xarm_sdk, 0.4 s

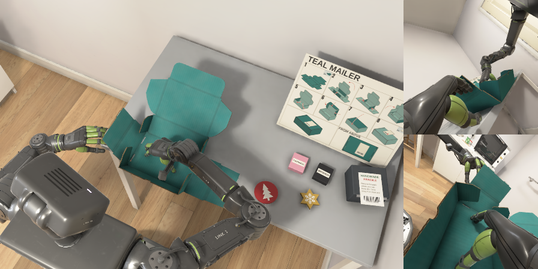R 417 8 815, 2 3 -100, 16 99 4, 96, tips 15 -13 123, 24 106 124, 7 105 126, -10 41 66, -22 39 59. L 366 205 853, 41 -76 -50, -25 44 -87, 58, tips 16 -15 126, 20 -86 127, 4 -91 126, -12 -94 122, -27 -95 107. Base. Camera -74 -373 2136, 44 20 -88, 43 -90 1
right.set_servo_cartesian([417.2, 7.7, 815.3, 177.9, 0.6, 170.6])
right.set_gripper_position(850)
right.move_thumb(15.2, -12.6, 122.6)
right.move_index(23.5, 106.1, 124.2)
right.move_middle(6.5, 105.4, 125.9)
right.move_ring(-9.5, 40.6, 66.1)
right.move_little(-21.6, 39.0, 59.4)
left.set_servo_cartesian([366.3, 205.1, 852.9, -120.0, -0.4, -151.2])
left.set_gripper_position(517)
left.move_thumb(15.7, -14.9, 125.5)
left.move_index(20.1, -85.7, 126.8)
left.move_middle(3.9, -90.8, 125.5)
left.move_ring(-12.1, -94.1, 121.6)
left.move_little(-27.3, -95.1, 106.9)
base.move(0.0, 0.0, 0.0)

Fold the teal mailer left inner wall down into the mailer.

right.set_servo_cartesian([416.3, 5.8, 804.3, 180.1, -0.1, 170.5])
right.move_thumb(15.7, -16.1, 120.5)
right.move_index(24.2, 105.5, 124.8)
right.move_middle(4.8, 112.1, 125.5)
right.move_ring(-9.6, 39.8, 65.4)
right.move_little(-21.6, 39.0, 59.0)
left.set_servo_cartesian([375.7, 183.7, 864.8, -123.8, -0.3, -166.5])
left.set_gripper_position(706)
left.move_thumb(15.4, -0.4, 124.7)
left.move_index(21.5, -97.7, 124.2)
left.move_middle(3.9, -93.4, 125.6)
left.move_ring(-12.1, -94.5, 121.5)
left.move_little(-27.2, -95.2, 107.3)
